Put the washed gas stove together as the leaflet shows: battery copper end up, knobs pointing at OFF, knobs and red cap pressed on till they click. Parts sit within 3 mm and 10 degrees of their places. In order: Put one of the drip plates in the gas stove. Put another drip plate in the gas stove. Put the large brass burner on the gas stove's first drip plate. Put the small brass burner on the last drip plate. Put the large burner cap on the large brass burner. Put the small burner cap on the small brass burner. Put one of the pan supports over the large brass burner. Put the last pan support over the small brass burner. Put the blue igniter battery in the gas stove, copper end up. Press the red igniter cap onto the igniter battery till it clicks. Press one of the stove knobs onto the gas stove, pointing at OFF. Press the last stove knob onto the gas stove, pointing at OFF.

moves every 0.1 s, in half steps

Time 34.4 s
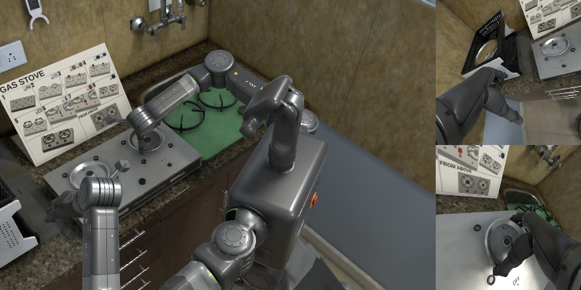C547 R455783517498600503501497600096t515479618i522612621m504613622r488610620l472605602e517718536 L435735398500600500590500457096t515512623i521394624m504394625r487393622l472396602e471722318

R502508500
R502508500
R502508502
R502508502
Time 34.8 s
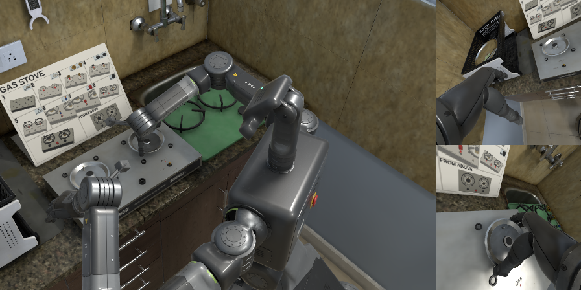C547 R455785517498600503501497600096t515479618i522612621m504613622r488610620l472605602e517719536 L435735398500600500590500457096t515512623i521394624m504394625r487393622l472396602e471722318

R504508500
R504506500
R502506500
R502508502
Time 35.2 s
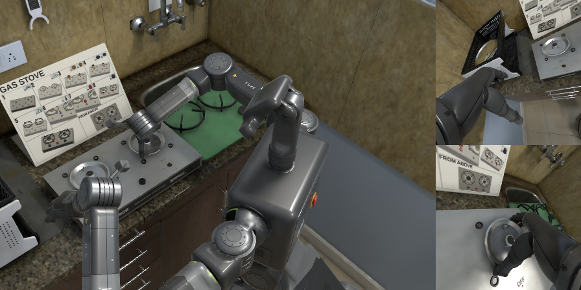C547 R455787516498600503501497600096t515479618i522612621m504613622r488610620l472605602e517720535 L435735398500600500590500457096t515512623i521394624m504394625r487393622l472396602e471722318

R502508502
R502508502
R502506500
hold
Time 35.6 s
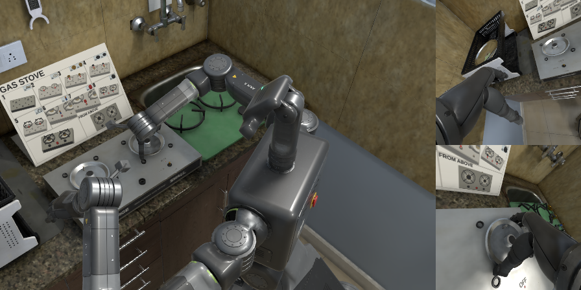C547 R455788517498600504502496600096t515479618i522612621m504613622r488610620l472605602e516721535 L435735398500600500590500457096t515512623i521394624m504394625r487393622l472396602e471722318

hold
R502498500
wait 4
Ri500493503m500496501r501493502
Rt497502501i500497501m500498500r500497501
Rt500499500i500499500m500499500r500500501
R504496500t498499499i500501499m500501499r500501499l500501499
Rt500499499i500502499m500502499r500502499l500502499
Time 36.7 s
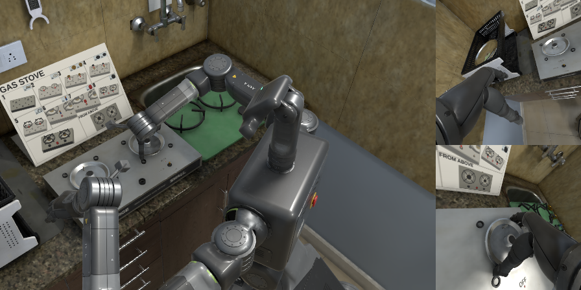C547 R455788516498600503501497600096t515478617i522613620m504614621r487611620l472605602e517721535 L435735398500600500590500457096t515512623i521394624m504394625r487393622l472396602e471722318

R502494500t500498499i500502499m500502499r500502498l500504497
R502492500t498497498i500503498m500503498r500503498
R504478504500498502500t498492495i499508494m500507495r500510493l500510492
R509456511500496500500i499506495m500505495r500508494
